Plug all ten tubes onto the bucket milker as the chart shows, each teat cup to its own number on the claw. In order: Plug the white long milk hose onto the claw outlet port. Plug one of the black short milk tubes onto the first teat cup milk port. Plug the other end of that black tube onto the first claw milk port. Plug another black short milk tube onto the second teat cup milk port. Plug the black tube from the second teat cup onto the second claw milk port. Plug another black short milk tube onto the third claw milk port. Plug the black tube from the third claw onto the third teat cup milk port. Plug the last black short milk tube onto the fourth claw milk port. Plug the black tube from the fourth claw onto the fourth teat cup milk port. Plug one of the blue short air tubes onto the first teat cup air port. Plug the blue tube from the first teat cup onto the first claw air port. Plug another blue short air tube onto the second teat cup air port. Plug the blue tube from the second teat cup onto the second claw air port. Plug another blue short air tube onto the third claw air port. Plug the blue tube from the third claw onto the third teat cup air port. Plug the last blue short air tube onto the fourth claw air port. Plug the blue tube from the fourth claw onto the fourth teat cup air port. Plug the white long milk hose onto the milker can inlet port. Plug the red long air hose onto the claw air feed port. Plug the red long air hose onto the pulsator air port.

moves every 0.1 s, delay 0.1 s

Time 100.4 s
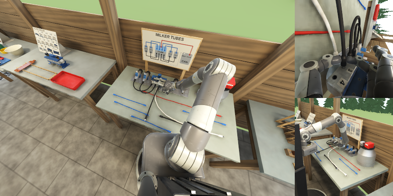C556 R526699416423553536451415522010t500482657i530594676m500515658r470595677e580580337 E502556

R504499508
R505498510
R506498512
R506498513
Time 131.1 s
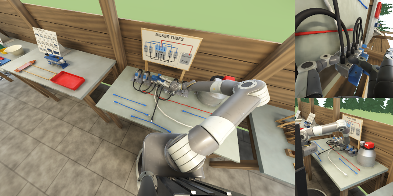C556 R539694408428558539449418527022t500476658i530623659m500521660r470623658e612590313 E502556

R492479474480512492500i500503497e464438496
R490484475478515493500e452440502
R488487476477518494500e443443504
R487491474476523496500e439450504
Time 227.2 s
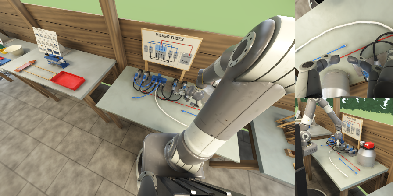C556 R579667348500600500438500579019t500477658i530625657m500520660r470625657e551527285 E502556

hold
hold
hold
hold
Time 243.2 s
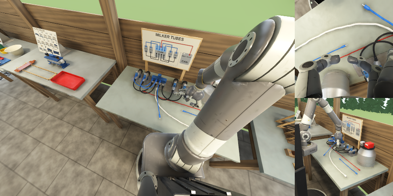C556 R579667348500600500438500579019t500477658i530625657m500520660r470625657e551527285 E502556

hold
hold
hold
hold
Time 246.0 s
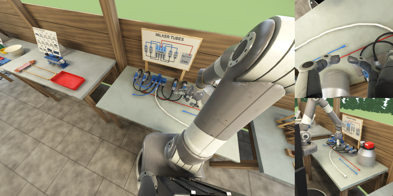C556 R579667348500600500438500579019t500477658i530625657m500520660r470625657e551527285 E502556

hold
hold
hold
hold
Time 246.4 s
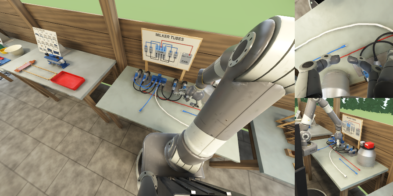C556 R579667348500600500438500579019t500477658i530625657m500520660r470625657e551527285 E502556

hold
hold
hold
hold
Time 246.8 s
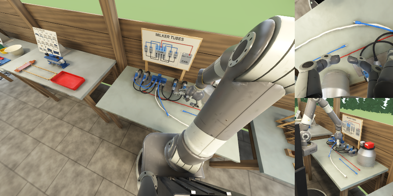C556 R579667348500600500438500579019t500477658i530625657m500520660r470625657e551527285 E502556

hold
hold
hold
hold
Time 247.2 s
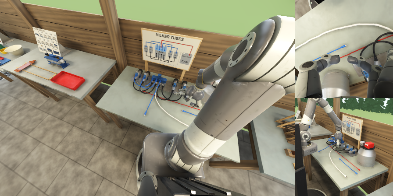C556 R579667348500600500438500579019t500477658i530625657m500520660r470625657e551527285 E502556

hold
hold
hold
hold
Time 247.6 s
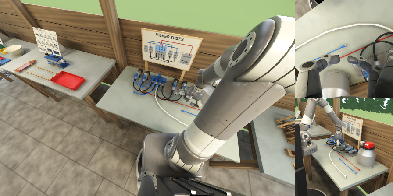C556 R579667348500600500438500579019t500477658i530625657m500520660r470625657e551527285 E502556

hold
hold
hold
hold
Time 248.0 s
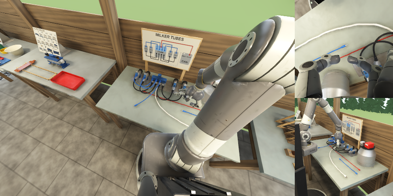C556 R579667348500600500438500579019t500477658i530625657m500520660r470625657e551527285 E502556

hold
hold
hold
hold
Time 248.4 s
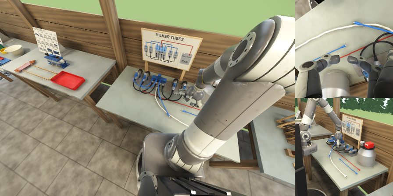C556 R579667348500600500438500579019t500477658i530625657m500520660r470625657e551527285 E502556

hold
hold
hold
hold
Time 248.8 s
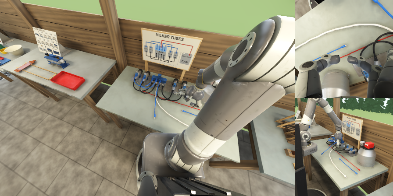C556 R579667348500600500438500579019t500477658i530625657m500520660r470625657e551527285 E502556

hold
hold
hold
R495501500500507500500t500498500m500503500
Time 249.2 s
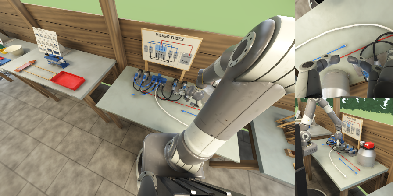C556 R579667348500600500438500579019t500477658i530625657m500520660r470625657e551527285 E502556

R488502500500514500500
R479504501500522499500m500502500
R473506501500529499500
R469507500500533499500
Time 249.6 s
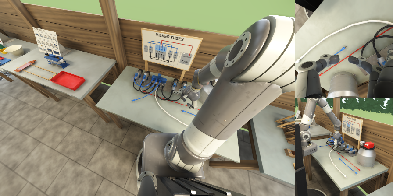C556 R573668348501600500461500592023t500476658i530625657m500522660r470625657e549526286 E502556

R468507500500534499500
R468507500501534499500
R467508500501535499500
R468507500501535499500
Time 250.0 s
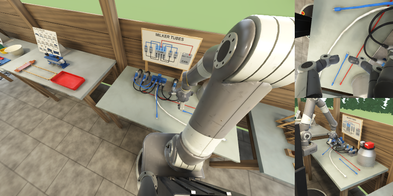C556 R559672348503600500512500599023t500476658i530625657m500522660r470625657e544526287 E502556

R468507500501534500500
R468507500501534500500
R468507500501535499500
R466507500501536499500
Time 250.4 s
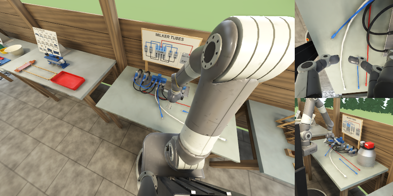C556 R546674349504600499556499583023t500476658i530625657m500522660r470625657e538527289 E502556

R466507500502536499500
R467508500502536499500
R466508500502537499500
R465508501502537499500
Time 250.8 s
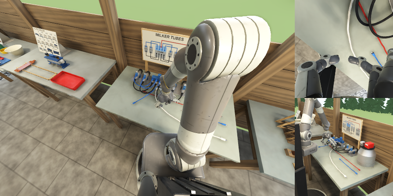C556 R530678349505600498594495535023t500476658i530625657m500522660r470625657e531528292 E502556

R464514500502536497500
R463523500501533495500
R463531501500528493500
R466538501499521491500
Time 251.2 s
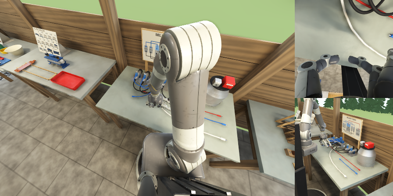C556 R514686349511599496598489482023t500476658i530625657m500522660r470625657e518532299 E502556

R471540500499514491500
R479533500499508493500
R488525500500504496500
R495522500
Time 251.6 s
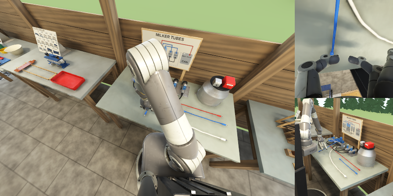C556 R503702349522597491590476464023t500476658i530625657m500522660r470625657e498546309 E502556

R499524500500500500500
R500525499500500500500
R500522500
R500511500
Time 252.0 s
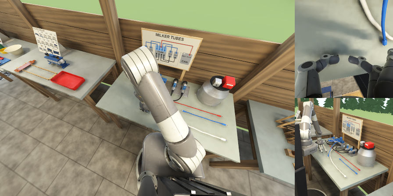C556 R502712349523597490590475463023t500476658i530625657m500522660r470625657e491554314 E502556

R501503500
hold
hold
hold
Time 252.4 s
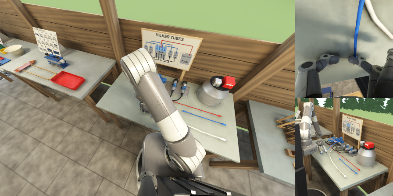C556 R502714349522597491590476463023t500476658i530625657m500522660r470625657e490556316 E502556

hold
hold
hold
hold
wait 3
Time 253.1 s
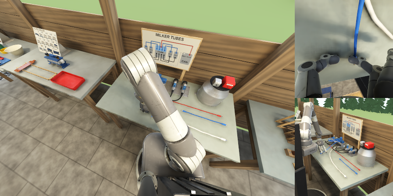C556 R502714349522597491590476463023t500476658i530625657m500522660r470625657e490556316 E502556

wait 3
R501492499t500501500m500499500
R504485498501499502500
R512483496502497506500
R521485493503495510500
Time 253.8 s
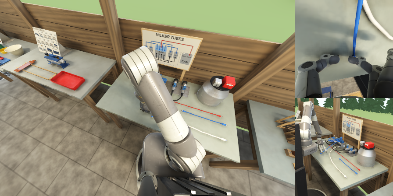C556 R503711349521597492590477464022t500476658i530625657m500522660r470625657e493553314 E502556

R522488492503495510500
R518490493503496508500
R509495496502497505500
hold
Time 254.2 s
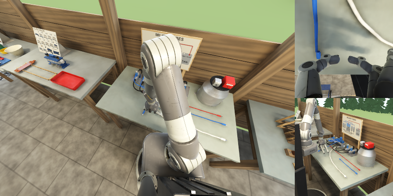C556 R510706346509600498595491470022t500477658i530625657m500521660r470625657e508544313 E502556

R500500500
hold
hold
hold
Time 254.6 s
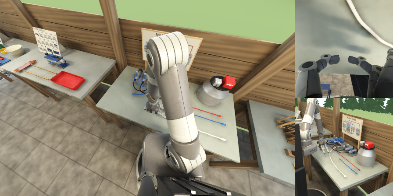C556 R511705345507600498595493471022t500477658i530625657m500521660r470625657e511543313 E502556

hold
hold
hold
hold
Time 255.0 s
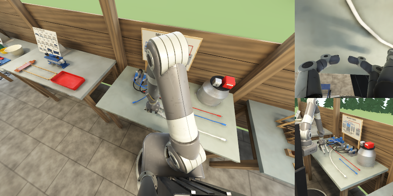C556 R511705345507600498595493471022t500477658i530625657m500521660r470625657e511543313 E502556

hold
hold
hold
hold
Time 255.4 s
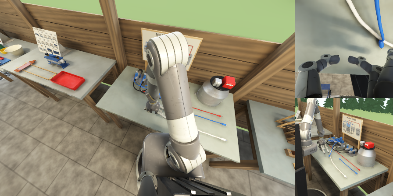C556 R511705345507600498595493471022t500477658i530625657m500521660r470625657e511543313 E502556

hold
hold
hold
hold
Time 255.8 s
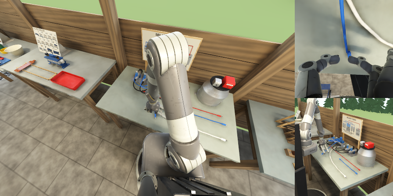C556 R511705345507600498595493471022t500477658i530625657m500521660r470625657e511543313 E502556

hold
hold
hold
hold
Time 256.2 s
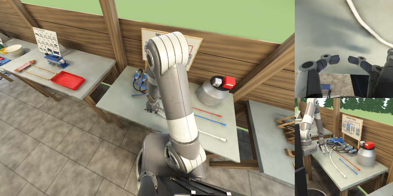C556 R511705345507600498595493471022t500477658i530625657m500521660r470625657e511543313 E502556

hold
hold
hold
hold
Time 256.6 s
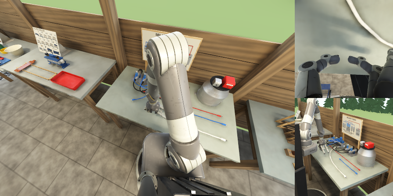C556 R511705345507600498595493471022t500477658i530625657m500521660r470625657e511543313 E502556

hold
hold
hold
hold
